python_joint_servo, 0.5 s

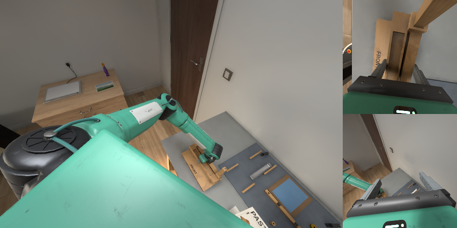R joints 4 49 38 144 -102 84 9, 439 -360 676, 82 38 -43, 43 -90 2, 110. L joints 64 6 -121 75 -118 61 147, 495 19 88, 8 15 -99, 86 -51 0, 71. Torso joints 908. Base. Head 32 50. Camera 120 38 934, 54 34 -77, 53 -85 0
right.servo_j([0.072, 0.860, 0.669, 2.517, -1.782, 1.458, 0.154])
right.gripper.move(0.110)
left.servo_j([1.118, 0.111, -2.119, 1.318, -2.062, 1.062, 2.563])
left.gripper.move(0.071)
torso.move(0.908)
base.move(0.000, 0.000, 0.000)
head.move(0.562, 0.872)

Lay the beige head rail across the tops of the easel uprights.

right.servo_j([0.072, 0.860, 0.669, 2.516, -1.781, 1.459, 0.155])
right.gripper.move(0.028)
left.servo_j([1.117, 0.108, -2.121, 1.311, -2.059, 1.068, 2.560])
left.gripper.move(0.097)
